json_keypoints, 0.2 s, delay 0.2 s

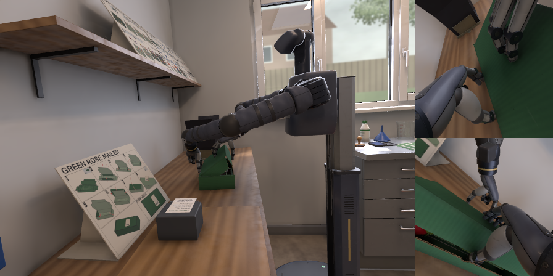R 454 -87 123, 21 1 -98, 98 6 21, 80, tips 15 -3 125, 21 92 126, 4 93 124, -13 89 121, -27 88 109. L 586 -63 65, -10 0 -100, -14 99 1, 70, tips 15 -5 124, 22 -90 125, 6 -89 125, -9 -40 66, -22 -39 59. Base. Camera 340 1214 393, 15 -98 -13, -99 -14 -8
{"right": {"points": [429.0, -88.3, 240.2, 404.8, -90.0, 112.4, 502.5, -84.3, 133.0], "thumb": [15.1, -2.7, 124.5], "index": [20.7, 92.1, 125.6], "middle": [3.9, 92.6, 124.4], "ring": [-12.7, 89.0, 121.2], "little": [-27.4, 88.4, 108.8]}, "left": {"points": [597.2, -63.0, 184.1, 579.4, -18.9, 65.1, 591.7, -108.0, 64.2], "thumb": [14.7, -4.8, 123.8], "index": [22.4, -90.3, 125.0], "middle": [6.5, -89.3, 125.2], "ring": [-9.4, -40.0, 65.7], "little": [-21.6, -38.9, 59.1]}, "base": [0.0, 0.0, 0.000]}

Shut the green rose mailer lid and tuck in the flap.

{"right": {"points": [453.7, -88.2, 227.9, 421.3, -89.9, 106.0, 498.3, -85.8, 110.0], "thumb": [15.1, 9.2, 125.8], "index": [20.7, 88.1, 126.1], "middle": [3.9, 85.3, 124.7], "ring": [-12.7, 85.6, 121.8], "little": [-27.4, 88.6, 109.1]}, "left": {"points": [596.1, -64.3, 183.4, 578.2, -20.7, 64.5, 589.1, -108.7, 63.7], "thumb": [15.6, -4.9, 123.8], "index": [25.8, -88.1, 125.2], "middle": [6.5, -89.4, 125.2], "little": [-21.4, -38.9, 59.2]}}
